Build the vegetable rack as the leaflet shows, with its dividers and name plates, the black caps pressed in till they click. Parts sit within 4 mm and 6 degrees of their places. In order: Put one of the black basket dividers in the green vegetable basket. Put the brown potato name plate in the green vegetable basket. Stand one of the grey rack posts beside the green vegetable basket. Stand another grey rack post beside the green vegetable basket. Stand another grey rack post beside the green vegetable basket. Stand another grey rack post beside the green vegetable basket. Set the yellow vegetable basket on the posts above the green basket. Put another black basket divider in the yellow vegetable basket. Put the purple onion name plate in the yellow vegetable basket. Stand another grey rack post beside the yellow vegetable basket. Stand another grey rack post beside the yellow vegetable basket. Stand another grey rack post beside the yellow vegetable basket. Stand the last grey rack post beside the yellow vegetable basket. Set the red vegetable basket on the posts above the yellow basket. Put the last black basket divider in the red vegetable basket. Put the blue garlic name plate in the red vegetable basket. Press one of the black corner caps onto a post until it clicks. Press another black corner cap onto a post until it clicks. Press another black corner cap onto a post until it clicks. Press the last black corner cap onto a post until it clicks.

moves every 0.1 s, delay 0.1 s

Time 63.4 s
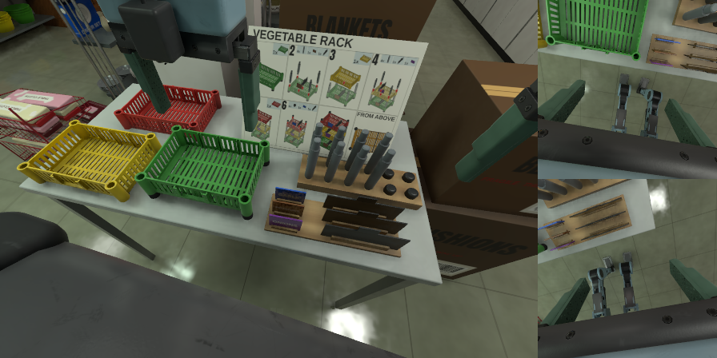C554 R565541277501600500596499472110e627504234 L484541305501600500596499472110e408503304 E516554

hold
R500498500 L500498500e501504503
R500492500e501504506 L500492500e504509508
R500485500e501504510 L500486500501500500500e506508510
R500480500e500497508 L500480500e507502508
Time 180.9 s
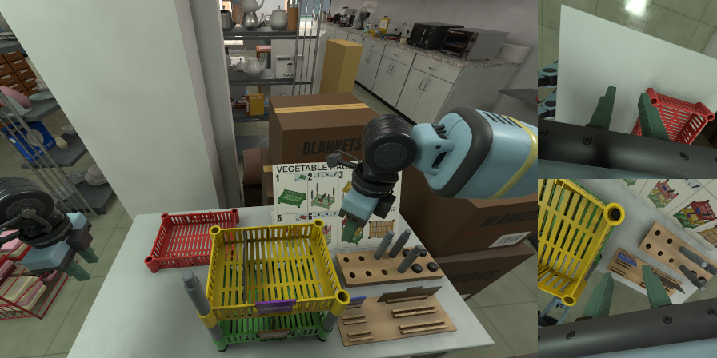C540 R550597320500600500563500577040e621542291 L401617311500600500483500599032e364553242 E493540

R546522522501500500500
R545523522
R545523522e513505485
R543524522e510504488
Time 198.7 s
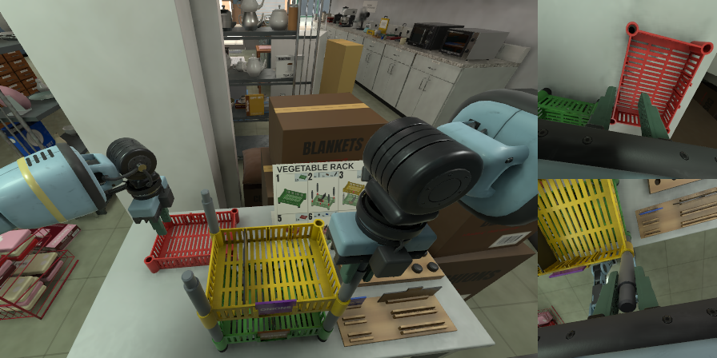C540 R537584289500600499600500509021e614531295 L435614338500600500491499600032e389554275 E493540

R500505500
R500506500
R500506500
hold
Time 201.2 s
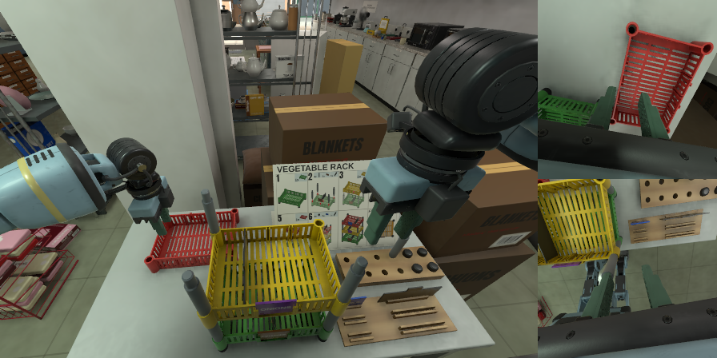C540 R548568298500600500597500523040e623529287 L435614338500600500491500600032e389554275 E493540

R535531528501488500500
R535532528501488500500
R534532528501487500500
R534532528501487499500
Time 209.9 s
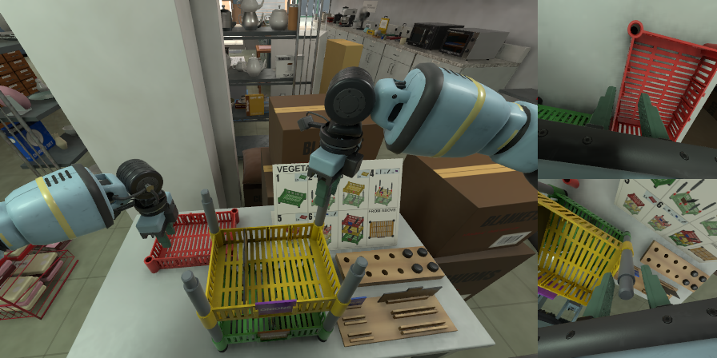C540 R533580331501600500564500577038e604536302 L434629337500600500491500600032e389560275 E493540

R505462497500506500500 L500533497
R510479496499511500500 L500524498
R514493495500515500500 L500511500500500500500
R516502494500518500500
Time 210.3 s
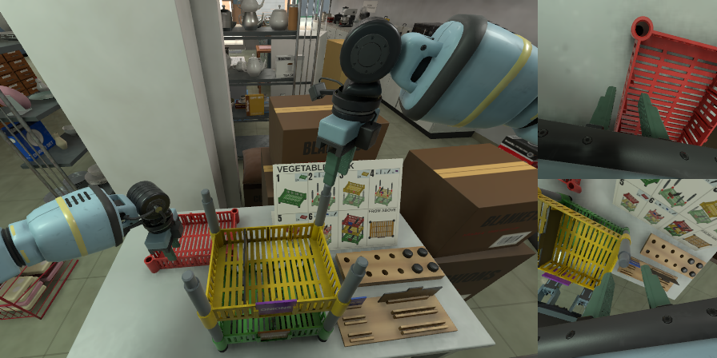C540 R536566330500600500572500569038e604529300 L434642336500600500491500600032e391567274 E493540

R517510494500519500500
R517514494500519500500
R516517494500520500500
R516519494499520500500 L500500500
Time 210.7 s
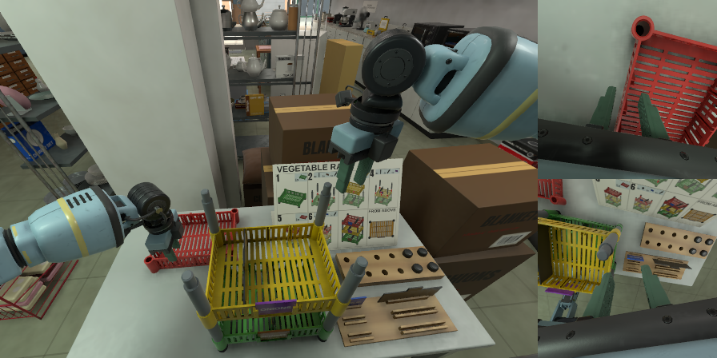C540 R543571327500600501589499546038e611530296 L434642336500600500491500600032e391567274 E493540

R517521494499519500500e516506489
R517521494500519500500
R516522494500519500500
R516524493500519500500
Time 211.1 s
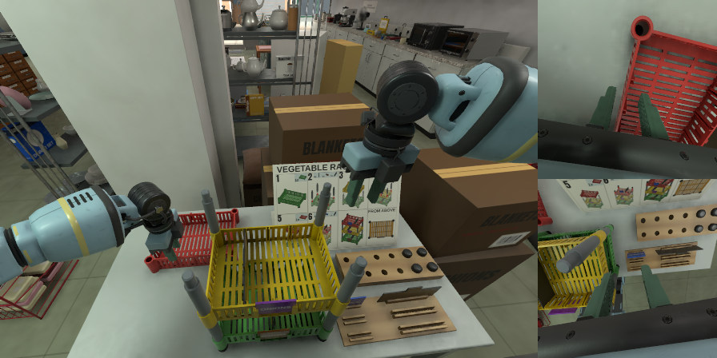C540 R550580325500600500598500518038e618534292 L434642336500600500491500600032e391567274 E493540

R517522494500519500500
R517522494500519500500
R517523494500519500500
R516523494500519500500
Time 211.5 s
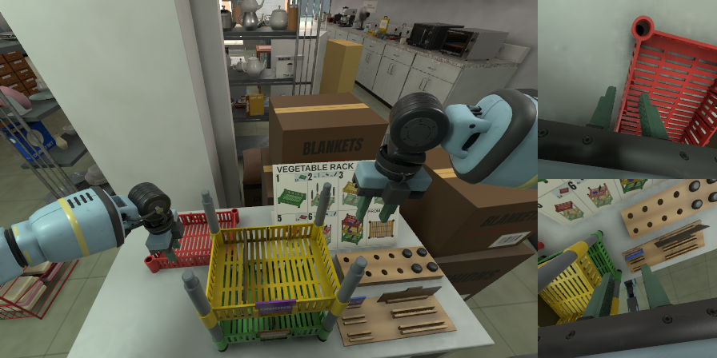C540 R557590322500600500599500489038e625539287 L434642336500600500491500600032e391567274 E493540

R517523493500520500500
R517523494500520500500
R517522494500519500500
R516522494500519500500
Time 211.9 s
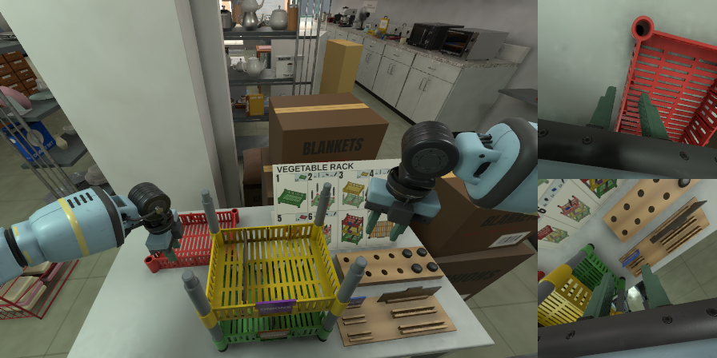C540 R565600319500600500592500461038e631543281 L434642336500600500491500600032e391567274 E493540

R516523494500519500500
R517523494500519500500
R517523493500519500500
R517522493500519500500e509503486
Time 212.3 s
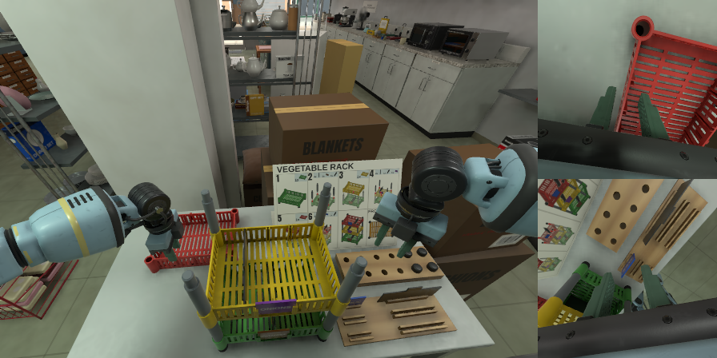C540 R572610317500600500577500436038e635547275 L434642336500600500491500600032e391567274 E493540

R517522494500519500500
R516522494500519500500
R517523494500519500500
R517524494500519500500
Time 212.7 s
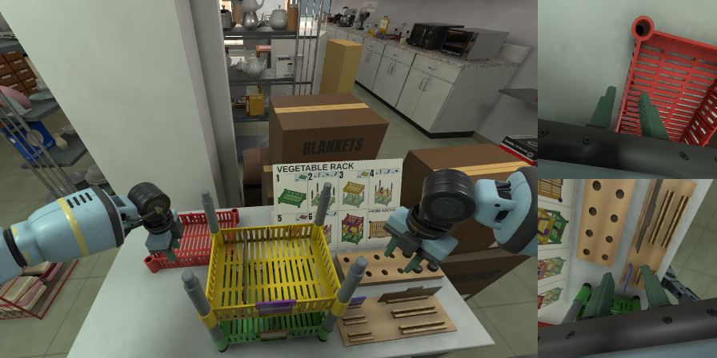C540 R580620313500600500553500415038e640549267 L434642336500600500491500600032e391567274 E493540

R517524494500519500500
R517524494500520499500
R516526494500519499500
R515528494501518500500
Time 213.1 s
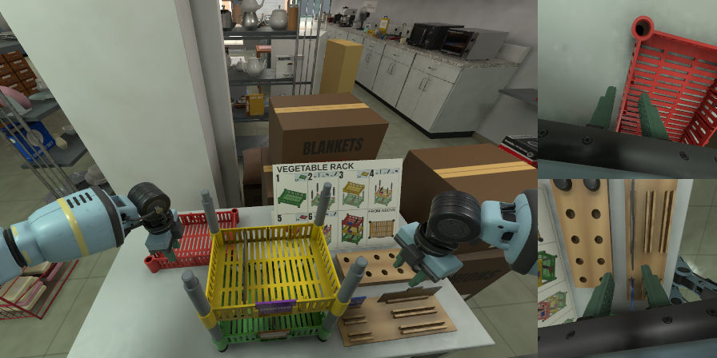C540 R587631311500600500526499404038e642552263 L434642336500600500491500600032e391567274 E493540

R512526495501514500500
R508522497500509500500
R504513499
hold
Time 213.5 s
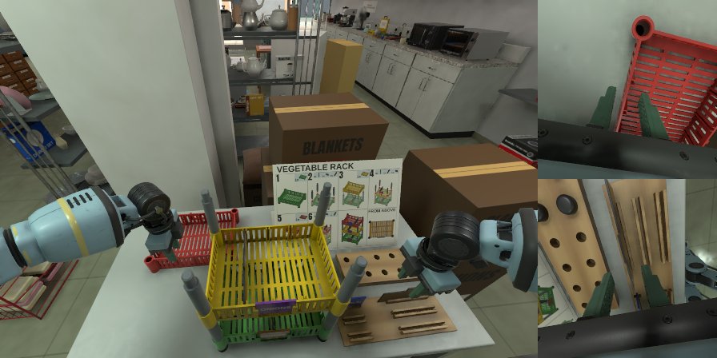C540 R591640309500600500512500401038e642554261 L434642336500600500491500600032e391567274 E493540

hold
hold
L506499500
L511500501
L509507501500500499500
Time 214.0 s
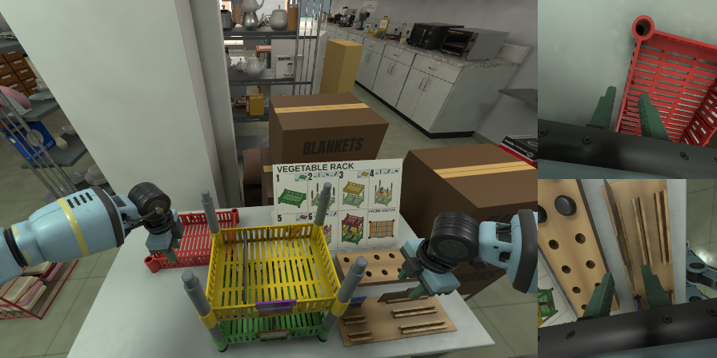C540 R591640309500600500512500401038e643554261 L435642336500600500491500600032e392567274 E493540

L505516501
L501523500
L500524500
L500521500
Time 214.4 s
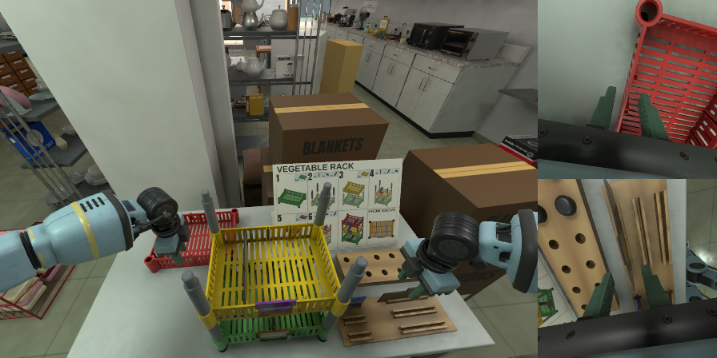C540 R591640309500600500512500401038e643554261 L438649336501600500491500600032e395572275 E493540

L501515500
L500508500
hold
hold
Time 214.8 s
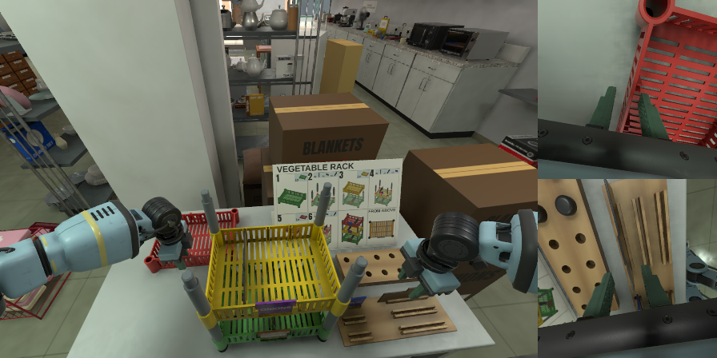C540 R591640309500600500512500401038e643554261 L438655336501600500491500600032e396574275 E493540

hold
L500500500500500500468
hold
hold
hold
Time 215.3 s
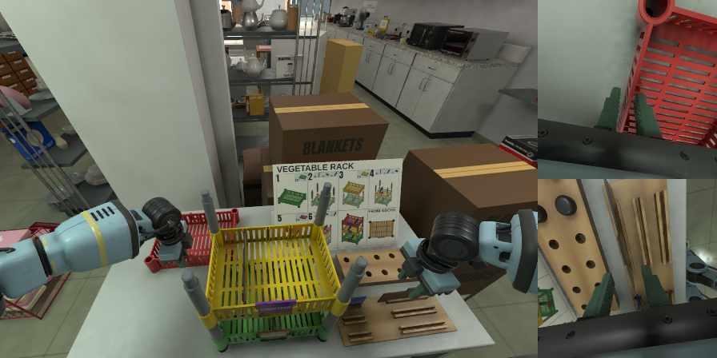C540 R591640309500600500512500401038e643554261 L438654336501600500491500600013e396574275 E493540

hold
hold
L500494500
L500483500
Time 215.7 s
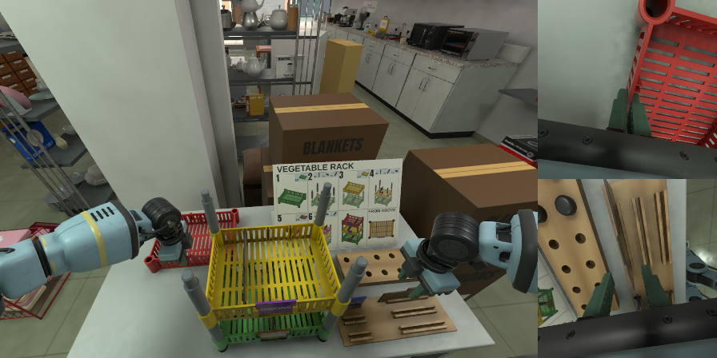C540 R591640309500600500512500401038e643554261 L438654336501600500491500600004e396574275 E493540

L502469500500499500500
L505456498501496500500
L508448497501494500500
L510446496501493500500
